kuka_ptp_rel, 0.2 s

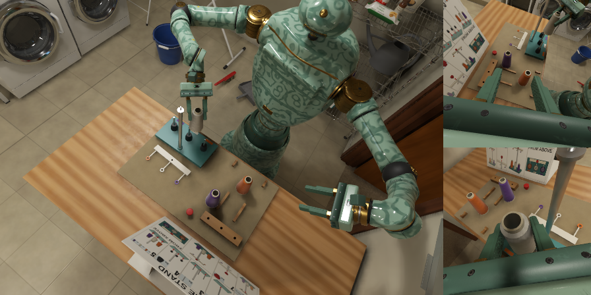R joints 88 53 -74 119 -118 53 -1, 531 -92 216, 47 67 -58, 82 -57 0, 42. L joints 88 67 -47 80 -89 107 -83, 532 355 339, 28 -77 -57, -94 -34 0, 50. Torso joints 285. Base. Camera 919 269 994, -42 -24 -88, -71 69 15

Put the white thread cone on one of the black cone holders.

R: PTP_REL {A1 -1.86, A2 2.31, A3 0.17, A4 -1.44, A5 3.25, A6 -2.21, A7 -4.66}
R: GRIP(37.9)
L: PTP_REL {A1 -0.01, A2 0.05, A3 0.03, A4 0.10, A5 0.03, A6 -0.03, A7 0.06}
